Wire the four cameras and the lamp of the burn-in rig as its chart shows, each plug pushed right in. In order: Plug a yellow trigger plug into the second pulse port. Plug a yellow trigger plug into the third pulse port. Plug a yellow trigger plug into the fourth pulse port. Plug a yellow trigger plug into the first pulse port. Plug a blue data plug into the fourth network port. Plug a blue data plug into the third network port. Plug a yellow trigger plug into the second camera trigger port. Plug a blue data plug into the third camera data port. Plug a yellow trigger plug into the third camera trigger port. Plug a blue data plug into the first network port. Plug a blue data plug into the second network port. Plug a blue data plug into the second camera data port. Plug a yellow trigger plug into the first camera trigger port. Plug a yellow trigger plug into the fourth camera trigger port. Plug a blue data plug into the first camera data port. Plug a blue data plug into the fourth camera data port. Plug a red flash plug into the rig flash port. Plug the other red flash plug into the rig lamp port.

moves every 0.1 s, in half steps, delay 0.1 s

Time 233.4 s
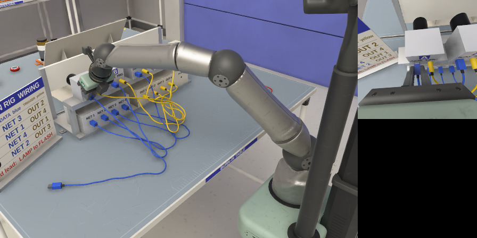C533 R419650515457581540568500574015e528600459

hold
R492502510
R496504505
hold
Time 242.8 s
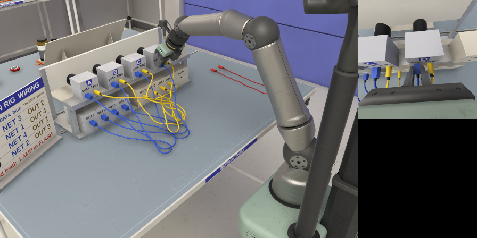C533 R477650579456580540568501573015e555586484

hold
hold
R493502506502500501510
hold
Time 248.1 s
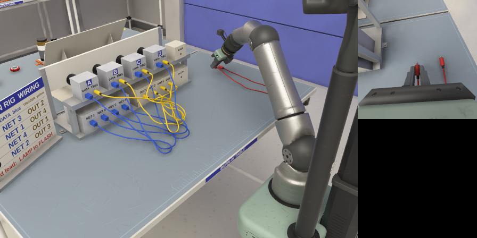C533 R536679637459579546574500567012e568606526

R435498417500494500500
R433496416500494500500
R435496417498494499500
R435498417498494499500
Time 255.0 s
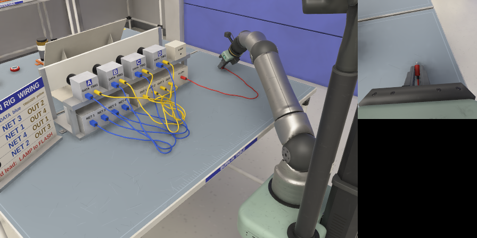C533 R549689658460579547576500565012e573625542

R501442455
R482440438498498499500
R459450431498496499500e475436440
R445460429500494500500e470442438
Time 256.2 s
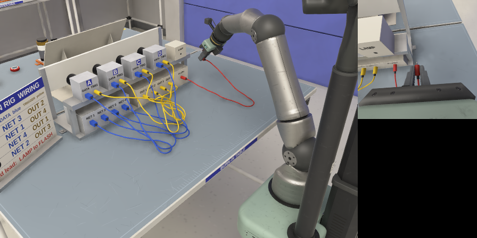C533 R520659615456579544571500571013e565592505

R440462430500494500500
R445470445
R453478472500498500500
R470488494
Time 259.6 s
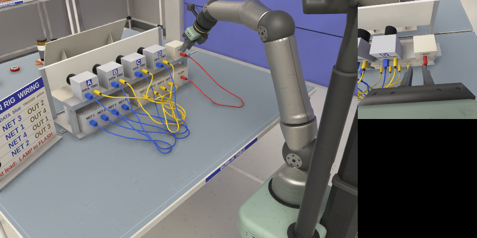C533 R503639594455579541568500574025e567583485

R484464402500500500500
R484464404
R486464410500500500500
R487472427
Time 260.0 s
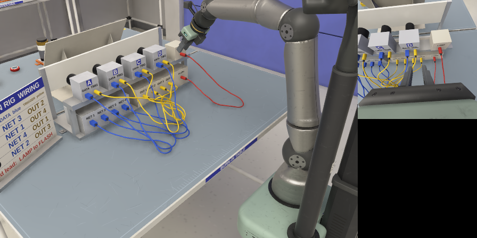C533 R500631572455579542568500573025e578578472

R491480449
R496492474
hold
hold
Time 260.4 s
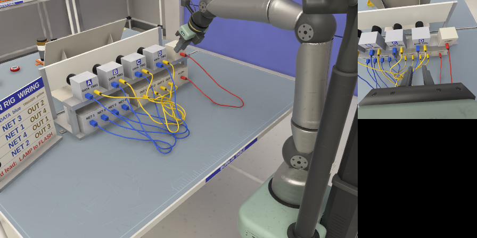C533 R498625558455579542568500573025e585577467

hold
hold
hold
hold
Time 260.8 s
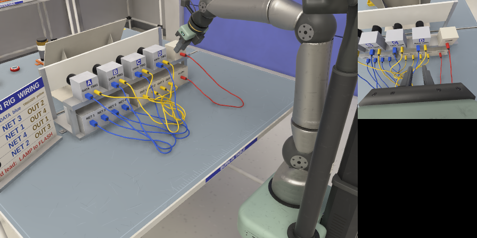C533 R497625558455579542568500573025e585577467

hold
hold
hold
hold
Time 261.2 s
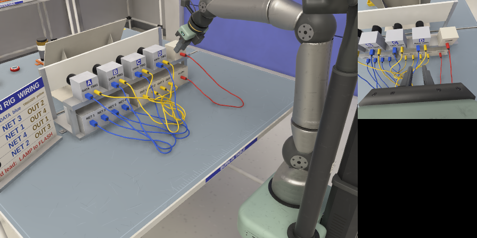C533 R497625558455579542568500573025e585577467

done
